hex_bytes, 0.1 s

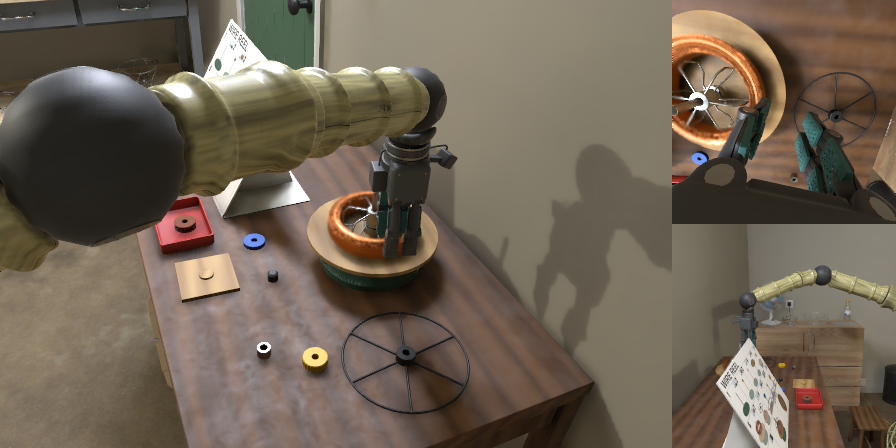R 118 550 710, 1 100 0, 13 0 -99, 45. Camera 697, 2 60 80, 100 -4 0

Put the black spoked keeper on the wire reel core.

81990285A8058068CB994
